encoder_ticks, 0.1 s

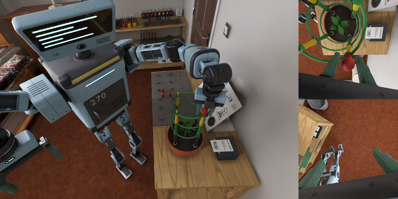R joints -6 135 29 94 134 -93 23, 375 -376 557, 3 0 -100, 0 -100 0, 110. L joints 114 21 -97 53 -74 101 -27, 570 204 426, -3 -1 -100, 86 50 -4, 40. Torso joints 521. Base. Camera 730 -242 973, -53 45 -72, 71 70 -9
1975,3587,2376,3118,3573,986,2312,110,3347,2287,941,2656,1201,3192,1741,40,521,0,0,2048

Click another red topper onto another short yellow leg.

1974,3587,2376,3118,3573,986,2312,110,3350,2285,941,2652,1202,3196,1738,40,521,0,0,2048
